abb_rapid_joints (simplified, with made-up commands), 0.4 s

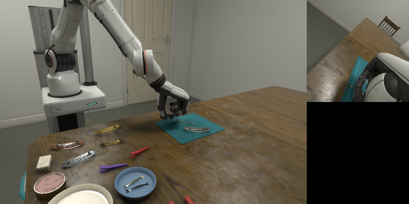R joints -24 29 103 43 50 -118, 535 359 15, 0 3 -100, 5 100 3, 0, tips 24 59 154, 27 74 156, 9 62 94, -14 58 84, -31 58 76. Torso joints 394. Camera 1123 -87 368, -80 48 -35, 51 86 2
MoveAbsJ [-23.8,29.4,103.5,42.9,49.9,-117.8], v10, fine, tool0;
g_MoveTo 0.0;
Set_thumb [24.2,58.6,154.1];
Set_index [26.6,74.2,155.8];
Set_middle [9.3,61.6,93.9];
Set_ring [-13.9,57.7,83.8];
Set_little [-30.6,58.5,75.7];
Set_torso [393.9];

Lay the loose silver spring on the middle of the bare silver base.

MoveAbsJ [-23.8,27.8,103.1,40.7,51.3,-115.7], v50, fine, tool0;
Set_thumb [24.8,61.4,153.0];
Set_index [26.7,72.9,155.2];
Set_middle [9.3,63.2,91.6];
Set_ring [-14.4,59.2,81.9];
Set_little [-30.3,58.7,74.7];
